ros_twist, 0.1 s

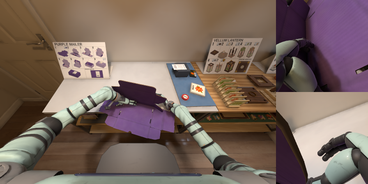R 468 -103 847, 12 93 -34, 99 -13 0, 47, tips 13 7 105, 18 67 105, 3 67 105. L 439 87 797, 9 -2 -100, -4 100 -2, 81, tips 11 32 89, 18 -111 89, 3 -112 90. Base. Head 0 49. Camera 108 -1 1411, 60 0 -80, 0 -100 0

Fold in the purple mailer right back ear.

right_twist: {linear: {x: 0.019, y: 0.022, z: 0.000}, angular: {x: 0.01, y: 0.00, z: -0.17}}
right_gripper: {position: 0.027}
right_thumb: {thumb_x: -0.001, thumb_y: 0.016, thumb_z: 0.000}
right_index: {index_x: 0.000, index_y: -0.028, index_z: 0.001}
right_middle: {middle_x: 0.000, middle_y: -0.028, middle_z: 0.001}
left_twist: {linear: {x: 0.000, y: 0.000, z: 0.000}, angular: {x: 0.00, y: 0.00, z: 0.00}}
left_gripper: {position: 0.081}
left_thumb: {thumb_x: 0.000, thumb_y: 0.000, thumb_z: 0.000}
left_index: {index_x: 0.000, index_y: 0.000, index_z: 0.000}
left_middle: {middle_x: 0.000, middle_y: 0.000, middle_z: 0.000}
cmd_vel: {linear: {x: 0.000, y: 0.000}, angular: {z: 0.00}}
head: {pan: 0.00, tilt: 0.00}
